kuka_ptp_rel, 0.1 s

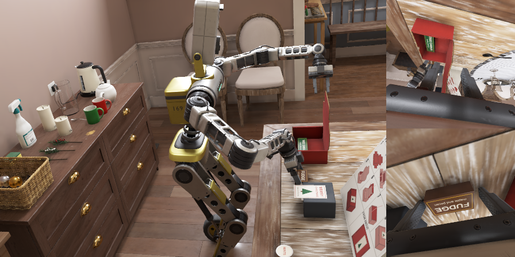R joints 71 50 -98 113 50 -69 75, 441 -192 20, 34 -1 -94, 4 100 0, 110. L joints 86 45 -80 59 124 -84 -79, 561 235 218, 2 -67 -75, 100 -1 3, 44. Torso joints 378. Base. Camera 396 -1500 996, -25 85 -47, 97 20 -15

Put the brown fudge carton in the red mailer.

R: PTP_REL {A1 -0.04, A2 -0.02, A3 -0.01, A4 -0.06, A5 -0.02, A6 0.03, A7 -0.02}
R: GRIP(81.0)
